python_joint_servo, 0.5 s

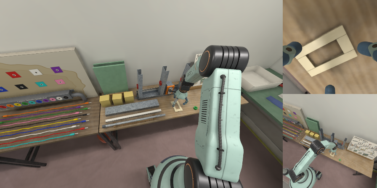R joints 24 45 98 4 33 33, 470 -215 53, 0 0 -100, 50 -87 0, 92, tips 0 -54 147, 46 27 147, -47 27 147. Torso joints 311. Base. Head -12 50. Camera 44 194 759, 63 -13 -77, -21 -98 0
arm.servo_j([0.416, 0.780, 1.708, 0.066, 0.572, 0.581])
arm.gripper.move(0.092)
arm.move_thumb(0.000, -0.054, 0.147)
arm.move_index(0.046, 0.027, 0.147)
arm.move_middle(-0.047, 0.027, 0.147)
torso.move(0.311)
base.move(0.000, 0.000, 0.000)
head.move(-0.208, 0.874)

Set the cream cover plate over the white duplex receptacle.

arm.servo_j([0.412, 0.839, 1.685, 0.070, 0.535, 0.590])
